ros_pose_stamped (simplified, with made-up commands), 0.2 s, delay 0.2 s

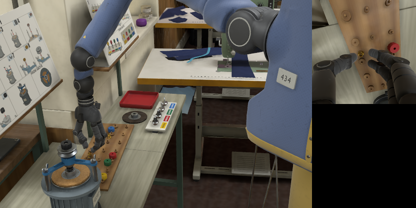R 389 -760 62, 4 5 -100, -39 92 3, 26, tips 0 -28 177, 15 20 178, -15 20 178. Base. Camera 1062 538 936, -55 -71 -44, -78 63 -4
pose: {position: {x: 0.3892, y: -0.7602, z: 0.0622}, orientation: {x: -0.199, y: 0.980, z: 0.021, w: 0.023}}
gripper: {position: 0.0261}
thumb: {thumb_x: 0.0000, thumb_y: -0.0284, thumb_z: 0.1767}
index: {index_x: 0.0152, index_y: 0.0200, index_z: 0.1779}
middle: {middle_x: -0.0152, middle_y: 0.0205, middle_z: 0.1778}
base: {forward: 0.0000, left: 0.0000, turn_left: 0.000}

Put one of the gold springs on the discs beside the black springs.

pose: {position: {x: 0.3926, y: -0.7633, z: 0.0616}, orientation: {x: -0.380, y: 0.925, z: 0.004, w: 0.003}}
gripper: {position: 0.0189}
thumb: {thumb_x: 0.0000, thumb_y: -0.0229, thumb_z: 0.1757}
index: {index_x: 0.0152, index_y: 0.0186, index_z: 0.1778}
middle: {middle_x: -0.0152, middle_y: 0.0191, middle_z: 0.1778}
base: {forward: 0.0000, left: -0.0001, turn_left: 0.000}
